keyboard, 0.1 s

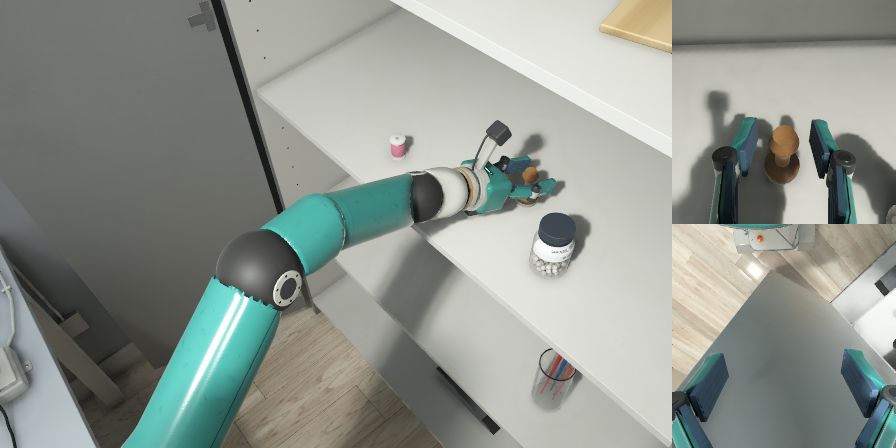R -25 491 -65, 0 100 0, 14 0 99, 96. L 221 728 662, 81 38 44, 47 0 -88, 47. Camera 783, -10 77 63, 99 13 0

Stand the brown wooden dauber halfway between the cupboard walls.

L> x3
